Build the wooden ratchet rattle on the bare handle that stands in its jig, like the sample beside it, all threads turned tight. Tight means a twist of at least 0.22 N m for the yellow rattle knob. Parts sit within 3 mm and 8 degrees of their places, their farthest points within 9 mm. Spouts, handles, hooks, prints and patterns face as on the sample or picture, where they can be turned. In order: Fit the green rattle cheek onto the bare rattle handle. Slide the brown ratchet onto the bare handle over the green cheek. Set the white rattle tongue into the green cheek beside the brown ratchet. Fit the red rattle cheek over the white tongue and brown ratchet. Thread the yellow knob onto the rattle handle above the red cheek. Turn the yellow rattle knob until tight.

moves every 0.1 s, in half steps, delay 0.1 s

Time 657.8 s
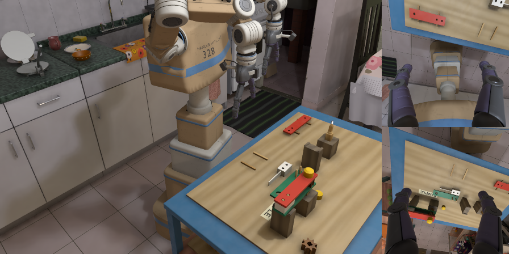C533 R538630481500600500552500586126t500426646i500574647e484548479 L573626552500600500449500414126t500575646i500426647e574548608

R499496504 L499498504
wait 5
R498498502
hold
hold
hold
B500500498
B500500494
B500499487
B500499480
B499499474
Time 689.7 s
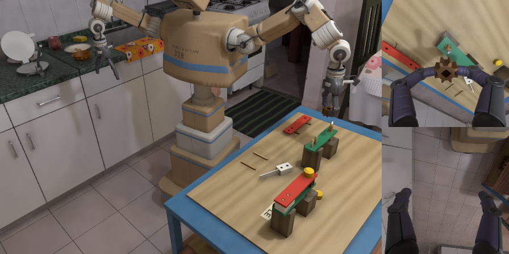C533 R387653614500600500581500442126t500426646i500574647e383578666 L619658506501600498498498400028t500524630i500479631e605576561

hold
hold
hold
hold
hold
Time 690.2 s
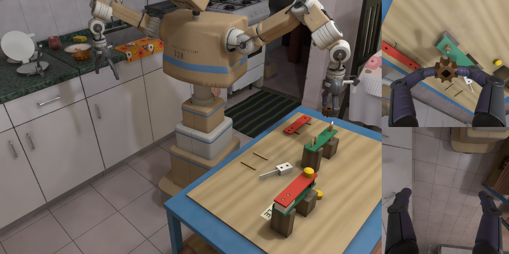C533 R387653613500600500581500442126t500426646i500574647e383578666 L619658506501600498498498400028t500524630i500479631e605576561

L508502501t500488494i500520489
L516506500502500500500t500482490i500528482
L520510497t500480489i500529480
L520512497t500479488i500531479
L514514500500500500500
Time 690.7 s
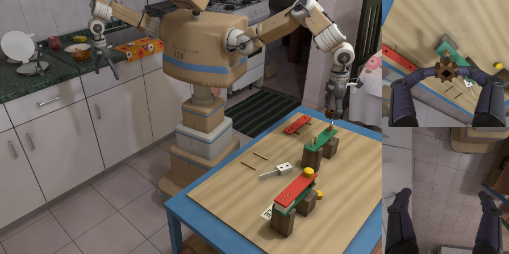C533 R387653613500600500581500442126t500426646i500574647e383578666 L623660505501600500498500400028t500524630i500479631e605577558

L508514501
L502514502
L500514502
L499518504
L499520504
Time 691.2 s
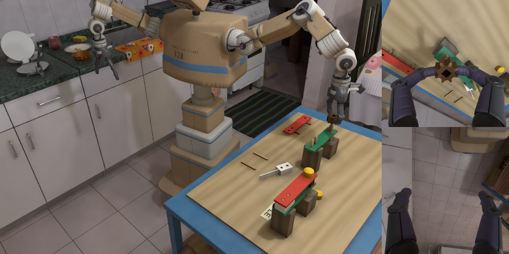C533 R387653613500600500581500442126t500426646i500574647e383578666 L624665504500600500498500400028t500524631i500479631e606580557

L499520504
L500516502
L500522502
L500530502
L501538504
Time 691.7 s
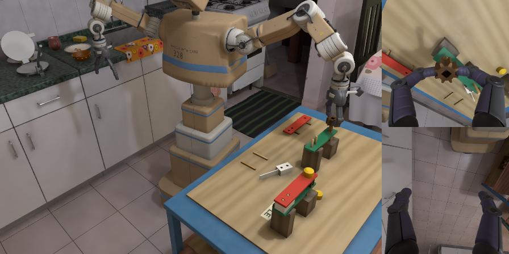C533 R386653614500600500581500442126t500426646i500574647e383578666 L624668504501600499499499400028t500524630i500479630e607582557

L500544502
L500546502
L501546504
L501544504
L500540502
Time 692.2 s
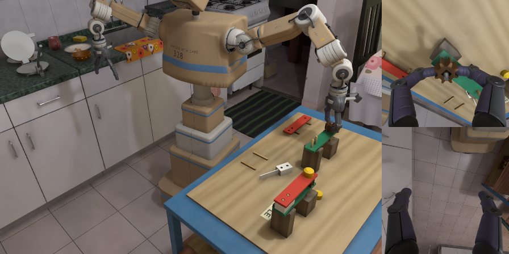C533 R386653614500600500581500442126t500426646i500574647e383578666 L624675504501600499499499400029t500524630i500479630e609586556

L500532502
hold
Lt500479490i500531482
hold
L501524504t500484493i500525488
L501510504t500494498i500510497
L501496504t500501500i500500501
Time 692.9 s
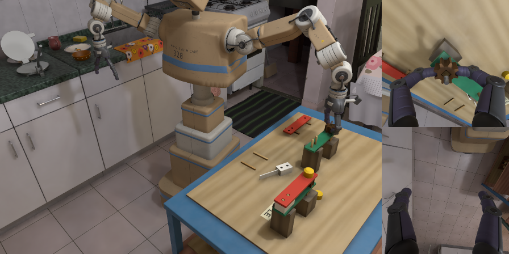C533 R386653614500600500581500442126t500426646i500574647e383578666 L624676504501600498499499400029t500524629i500479629e609587556

L500494502t500503500i500497500
L498494502t500506501i500495500
Lt500508500i500491500
L499490504500502500500t500504500i500491500
L496474503500506500500t500500501i500495500
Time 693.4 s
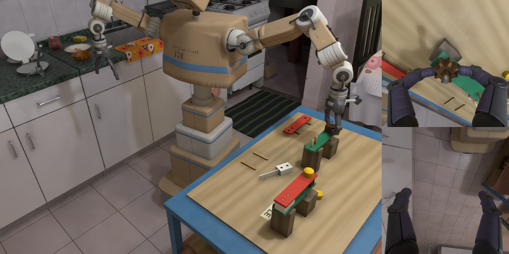C533 R387653613500600500581500442126t500426646i500574647e383578666 L624676504501600500498500400039t500530630i500475630e609586556

L492456499500514500500t500498501i500499501
L478450491500534500500
L465454485500554500500
L456472480500568500500
L454488479500572500500
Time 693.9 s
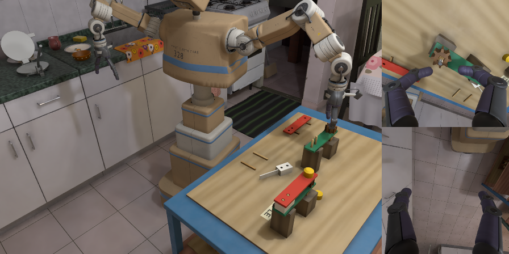C533 R387653613500600500581500442126t500426646i500574647e383578666 L620666502501600500474500403043t500530630i500470631e604579555

L454496479500574502500
L456496478500574502500
L454496479500574500500
L454496479498574500500
L454496479498572502500
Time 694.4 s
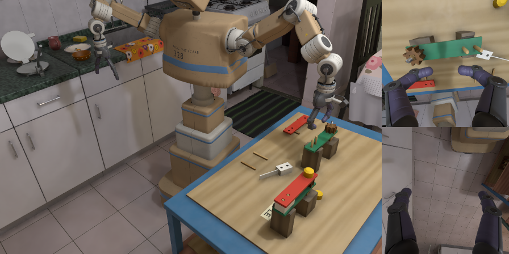C533 R387653613500600500581500442126t500426646i500574647e383578666 L607665495501600500418501443043t500530630i500470631e594575550

L454496479500572502500
L456496478500572500500
L456498478498572500500
L454498479498574502500
L456502478500572502500
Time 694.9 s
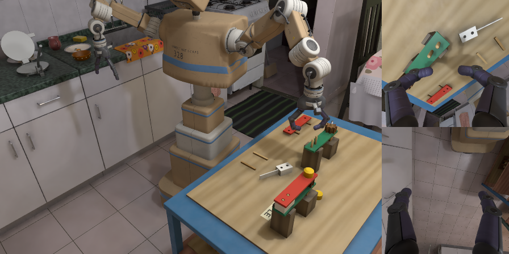C533 R387653613500600500581500442126t500426646i500574647e383578666 L595665489501600500400501510043t500530630i500470631e584573545

L458518478500568502500
L458538480498566500500
L463552483498560500500
L465558485498556502500
L465562485498554502500
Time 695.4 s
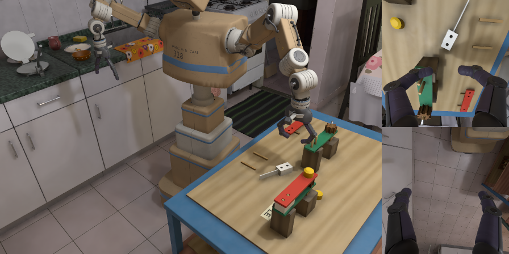C533 R387653613500600500581500442126t500426646i500574647e383578666 L583673483501600501426500567043t500530630i500470631e575577538

L468560487498552500500
L474548490498542500500
L483530493498530500500
L491514497498516500500
hold
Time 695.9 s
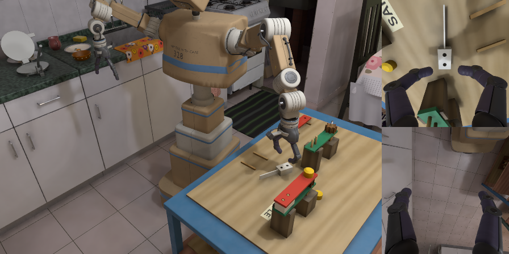C533 R387653613500600500581500442126t500426646i500574647e383578667 L576688479500600500461500592043t500530630i500470631e569586532

hold
hold
hold
hold
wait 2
L500506502
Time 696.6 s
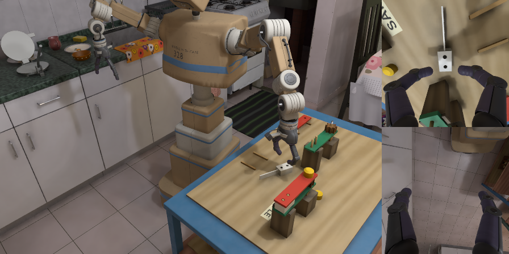C533 R387653613500600500581500442126t500426646i500574647e383578667 L575689478500600500463500593043t500530630i500470631e569587531

L500516502
L500526502500498502500
L500532502
L502528502500500500500
L500520502
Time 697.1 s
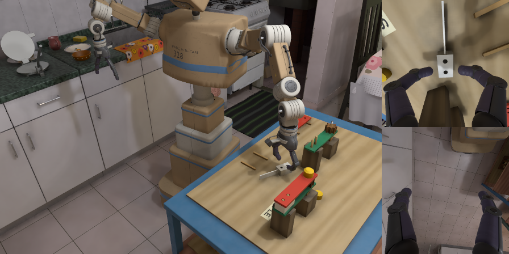C533 R387653613500600500581500442126t500426646i500574647e383578667 L575696478499600500462499592043t500530630i500470631e570591529

L498510502
L499504504t500493500i500506500
L501502504t500487500i500512500
Li500512500
Lt500491500i500511500
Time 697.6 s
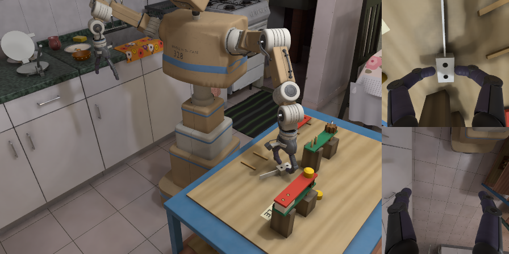C533 R387653613500600500581500442126t500426646i500574647e383578667 L576699478500600500462500592027t500521630i500477631e570594528

Lt500503498i500505497
Lt500502497i500506496
hold
Lt500496498i500506498
Lt500494499
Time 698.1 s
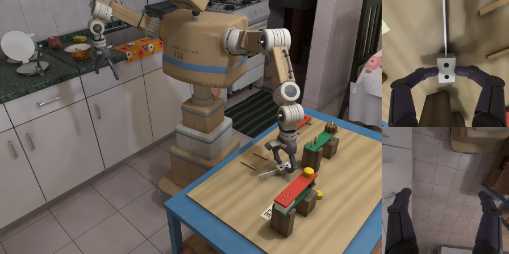C533 R387653613500600500581500442126t500426646i500574647e383578666 L576699478500600500462500592026t500524629i500481630e570594528

Lt500494498i500506498
Lt500494498i500508497
L498494502t500493497i500510496
L500476502500494500500i500511496
L505456503500484500500t500492497i500512495
L507440505500468500500
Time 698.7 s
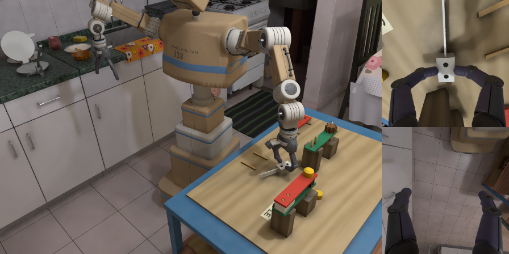C533 R387653613500600500581500442126t500426646i500574647e383578667 L576696478500600500459500591025t500523630i500480631e570593529

L509430505500454500500t500491496i500514493
L512424502500446500500
L512428502502446500500t500490495i500516492
L512430502502444500500
L513430504500442498500t500489494i500517491
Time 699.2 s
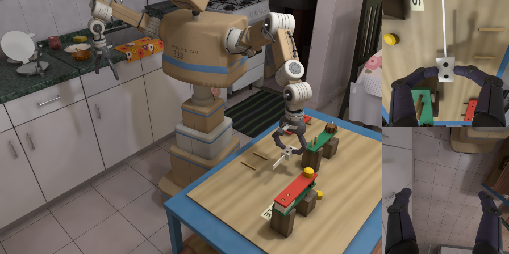C533 R387653613500600500581500442126t500426646i500574647e383578667 L579678478499600500423499563025t500522630i500480631e573583534

L513432504500444498500
L513434504502442500500t500487493i500519490
L513446504502436500500
L515460504500432500500i500520489e506500501
L515474504500430498500e510510496
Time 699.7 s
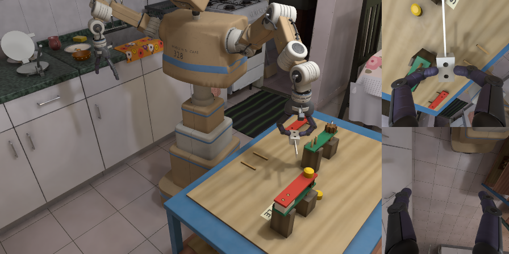C533 R387653613500600500581500442126t500426646i500574647e383578666 L583662478499600500401499511025t500522630i500480631e575576539

L517486505502430498500t500486492i500522488e505512493
L517494505502426500500
L515496504500428500500t500484491i500523486
L515496504500428498500
L515496506500428498500i500524485
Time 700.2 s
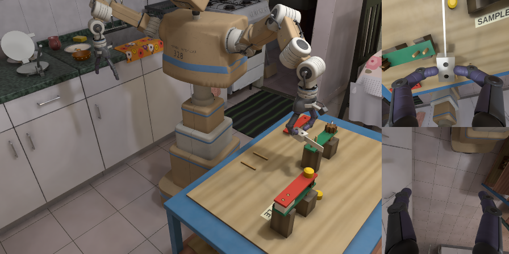C533 R387653613500600500581500442126t500426646i500574647e383578666 L587660479499600500416499446025t500522631i500481631e578578538

L517496505500426498500
L517496503500426500500t500483490i500526484
L515498504502426500500
L515498504502428498500
L517496505500428498500
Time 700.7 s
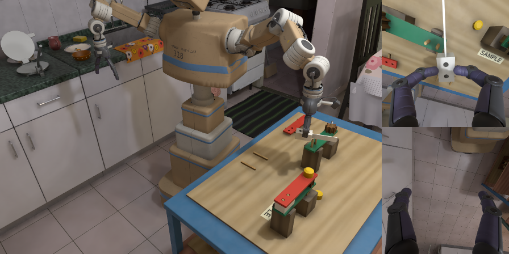C533 R387653613500600500581500442126t500426646i500574647e383578667 L592660479500600501471501404025t500522631i500481631e580582537

L515496506500428500500
L515496506500426500500e496528484
L515496504500428498500e494522487
L515498504500428498500e495516491
L515498506500434500500e495512493
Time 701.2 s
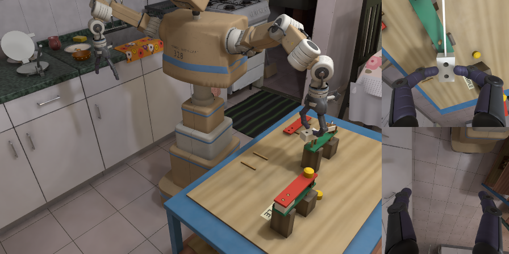C533 R387653613500600500581500442126t500426646i500574647e383578667 L596660479500600501539500408025t500522631i500481631e580587534

L513500506500446500500e497510494
L509500505500462500500e495508495
L503500504500480500500
hold
L499496504
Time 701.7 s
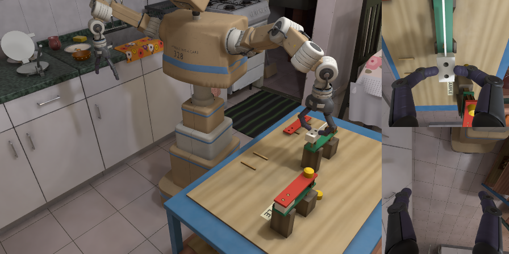C533 R387653613500600500581500442126t500426646i500574647e383578667 L598661479500600501570501428025t500522631i500481631e581589534

hold
L501496506t500480488i500528481
L506498511500500498500t500479487i500530479
L509500519
L512500522500500498500
L514500522499502496500e523486519
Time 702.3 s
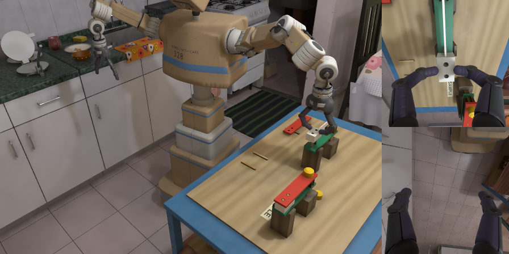C533 R387653613500600500581500442126t500426646i500574647e383578667 L600661481501600501570500428025t500522631i500481631e583588535

L509502517e517486516
L504502512
L501506506
L499512504
L499518504
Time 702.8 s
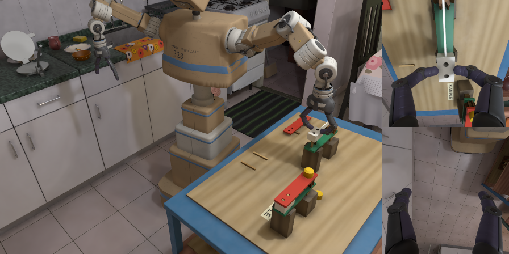C533 R387653613500600500581500442126t500426646i500574647e383578666 L602663484503600501569499428025t500522631i500481631e588585538

L499522504
L499526504
L501530504
L501532504
L499532504
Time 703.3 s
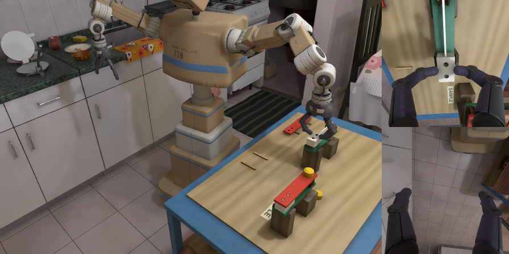C533 R387653613500600500581500442126t500426646i500574647e383578666 L602669483503600500569498428025t500522631i500480631e590588538

L499530504
L501528506
L501526504
L501526504
hold
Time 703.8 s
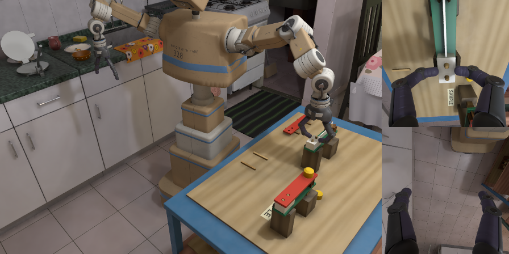C533 R386653614500600500581500442126t500426646i500574647e383578666 L602672484503600499569497428026t500524629i500481629e591590538

hold
L501508504t500483493i500524488
L501494504t500494498i500509497
L501492504t500501500i500499500
L501494504t500504499i500497499
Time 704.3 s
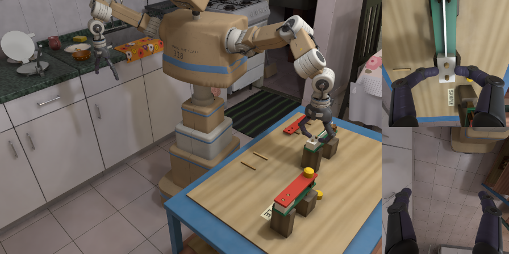C533 R387653613500600500581500442126t500426646i500574647e383578666 L602672483503600501569498428026t500524630i500481630e591590538

Lt500506501i500495500
L501492506t500503500i500495500
L500478512t500507502i500489502
L499466522t500505500
L501470546i500492501e532472540
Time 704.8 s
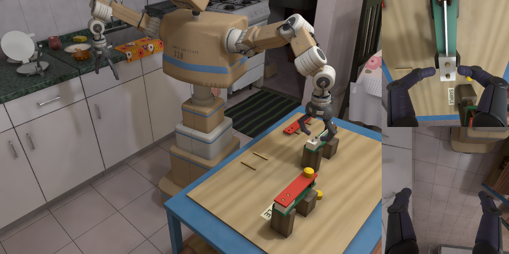C533 R387653613500600500581500442126t500426646i500574647e383578667 L602669485503600501569499428041t500531631i500473630e591588539

L501486573t500501500e558474560
L502508591500500502500e568482572
L501524595e566498571
L499532595e561510569
L498534593e551508567
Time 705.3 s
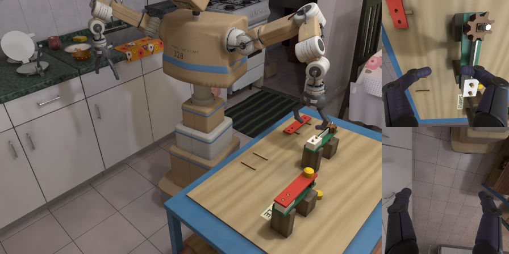C533 R387653613500600500581500442126t500426646i500574647e383578666 L603671505502600500569499428049t500533631i500468631e607584555

L500534593
L501534597500500502500
L501536597
L500534593502498502500
L500534593502498502500e517502556
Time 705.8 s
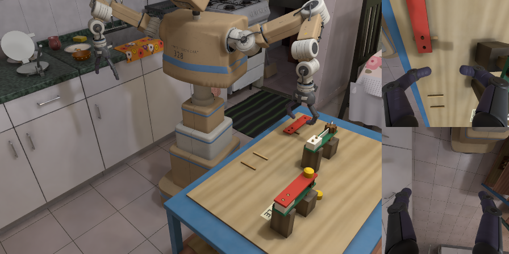C533 R387653613500600500581500442126t500426646i500574647e383578666 L603681530501600499569499428049t500533631i500468631e618584574

L502532589e516506554
L501524569
L499516547
L500508526
hold
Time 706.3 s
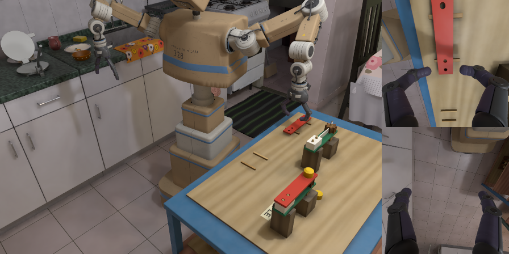C533 R387653613500600500581500442126t500426646i500574647e383578666 L603689548500600500570500428049t500533631i500468631e621585587

hold
hold
hold
L500512502
L500528500
L502538500
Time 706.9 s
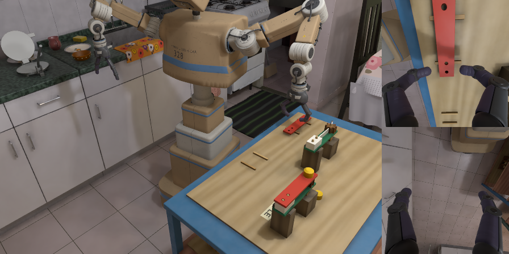C533 R387653613500600500581500442126t500426646i500574647e383578666 L603691549500600500570500428049t500533631i500468631e622585586

L502544500
L500536502498500502500
L498524502
L500512502
L500506502t500494499i500506499
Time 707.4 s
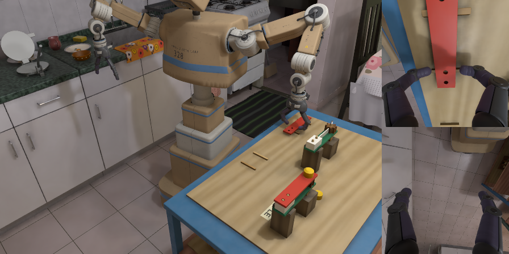C533 R387653613500600500581500442126t500426646i500574647e383578666 L604701548499600500570501428049t500533631i500468631e623591582

L498502502t500488499i500512499
L498500502
Lt500488500i500512500
Lt500499498i500505498
Lt500499498i500506497
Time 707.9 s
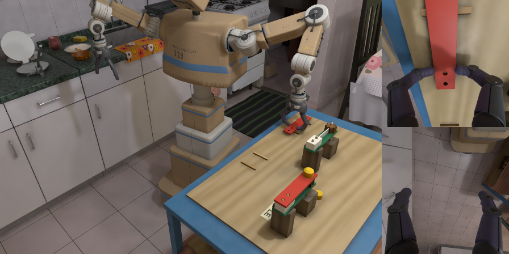C533 R387653613500600500581500442126t500426646i500574647e383578666 L604701548499600500570500428033t500524631i500474632e624592581

Lt500499497
hold
Lt500497499
hold
Lt500494499i500508498
hold
L500488500t500493498i500510497
L495472497
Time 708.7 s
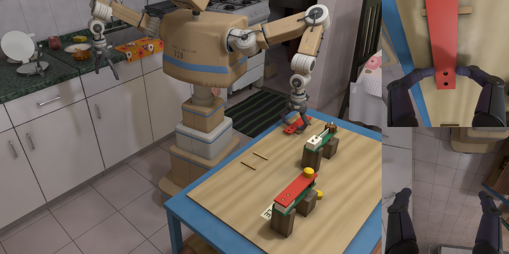C533 R387653613500600500581500442126t500426646i500574647e383578666 L604701548499600500570500428033t500525630i500475631e624592581

L486450488t500492497i500512495
L476434477t500492496i500513494
L469424468
L464420463t500490495i500515493e488484486
L464420461
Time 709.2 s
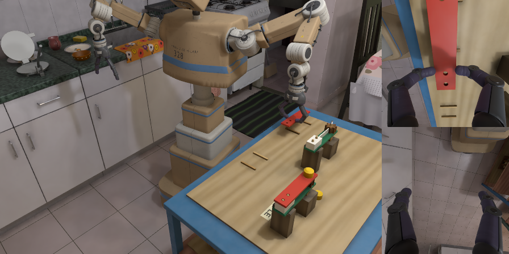C533 R387653613500600500581500442126t500426646i500574647e383578666 L598686542500600500570500428033t500525630i500475631e621586582

L464422461t500489495i500517492
L464422461
L464426463t500488494i500518491e467458473
L469438470e464456477
L476452477i500520490
